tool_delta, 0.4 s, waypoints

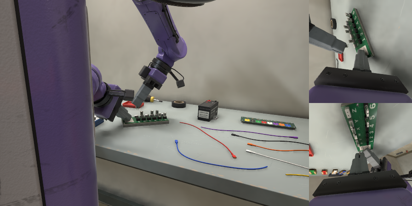R -56 170 680, -55 82 -15, 26 0 -97, 3. L -89 210 649, 40 64 66, -34 77 -55, 0. Camera 236, 0 25 97, 100 -1 0

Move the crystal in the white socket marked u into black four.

R531522464499499500497 L500514511496500500500
